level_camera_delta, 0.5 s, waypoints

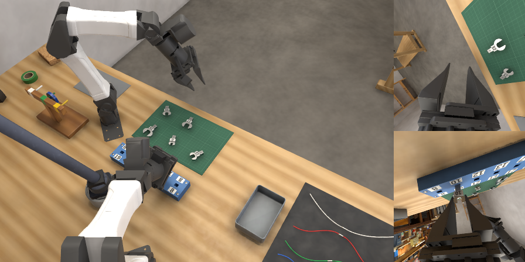R -160 842 484, 30 71 64, -82 -15 55, 25. L -49 754 769, 47 88 8, -87 48 -14, 40. Camera 904, -5 79 61, 100 7 0

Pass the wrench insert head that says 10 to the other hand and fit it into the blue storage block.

R499504503493500499490 L500500500
